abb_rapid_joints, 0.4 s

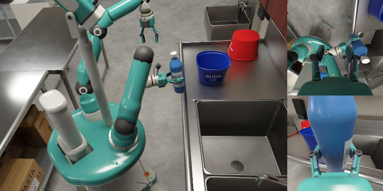R joints -36 37 140 -115 99 -24, 487 -151 1063, 86 -52 0, -51 -85 8, 68. L joints -32 30 51 -10 107 -115, 455 46 1229, -3 -14 -99, 57 -82 9, 64. Torso joints 523. Camera -282 -862 1902, 42 60 -68, 76 -65 -10
T_ROB_R: MoveAbsJ [-35.8,37.0,140.1,-115.2,99.1,-24.4], vmax, fine, tool0;
T_ROB_R: g_MoveTo 68.3;
T_ROB_L: MoveAbsJ [-32.4,30.3,50.6,-9.7,107.1,-114.7], vmax, fine, tool0;
T_ROB_L: g_MoveTo 64.0;
Set_torso [523.4];

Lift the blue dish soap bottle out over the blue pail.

T_ROB_R: MoveAbsJ [-36.8,40.6,136.9,-135.3,91.9,-27.7], vmax, fine, tool0;
T_ROB_R: g_MoveTo 58.8;
T_ROB_L: MoveAbsJ [-33.7,32.5,46.9,-14.6,103.6,-144.9], vmax, fine, tool0;
